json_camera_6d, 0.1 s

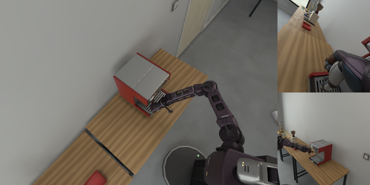R 116 157 1206, -4 48 88, -97 18 -15, 8, tips -5 10 102, 17 30 57, 5 30 57, -7 28 55, -16 25 58. Base. Camera 2134, -6 -43 -90
{"arm": {"position": [0.116, 0.157, 1.206], "rotation": [0.229, 0.860, -0.457, -0.972, 0.181, -0.147], "gripper": 0.008, "thumb": [-0.005, 0.010, 0.102], "index": [0.017, 0.030, 0.057], "middle": [0.005, 0.030, 0.057], "ring": [-0.007, 0.028, 0.055], "little": [-0.016, 0.025, 0.058]}, "base": [0.000, 0.000, 0.000]}

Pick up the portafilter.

{"arm": {"position": [0.115, 0.154, 1.200], "rotation": [0.227, 0.865, -0.448, -0.973, 0.178, -0.149], "gripper": 0.010, "thumb": [-0.006, 0.010, 0.101], "index": [0.017, 0.033, 0.053], "middle": [0.006, 0.034, 0.054], "ring": [-0.007, 0.030, 0.048], "little": [-0.015, 0.025, 0.057]}, "base": [0.000, 0.000, 0.000]}
